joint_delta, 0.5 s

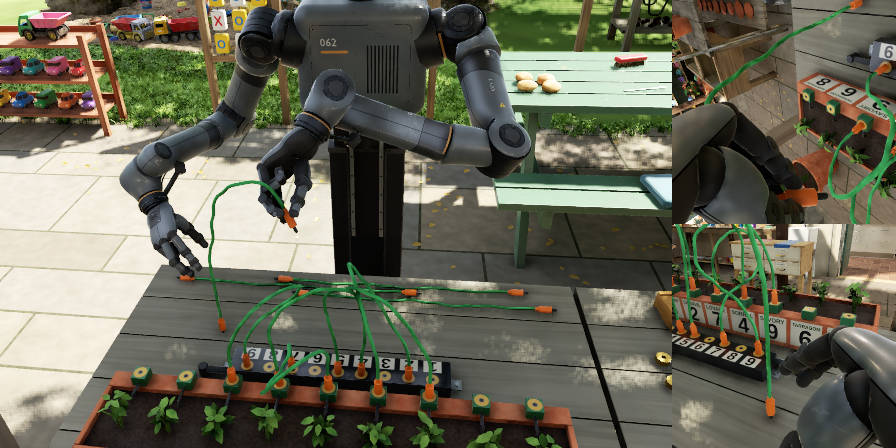R joints -27 25 22 120 79 -69 -11, 387 -343 142, 1 61 -79, 99 9 9, 88, tips 17 -3 124, 29 101 125, 6 102 125, -13 40 67. L joints 53 25 -56 116 23 -76 -39, 560 -96 371, 87 12 -48, 8 93 37, 5, tips 15 -33 124, 24 -55 125, 6 -52 125, -14 -43 57. Torso joints 754. Base. Camera 1343 85 879, -82 -10 -56, -10 99 -4

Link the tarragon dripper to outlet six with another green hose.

R511536475512531479149457t500522500i498478500m500476500r500500500 L500500500500500500500495t504479493i499513495m500509496r500500500 B500500500
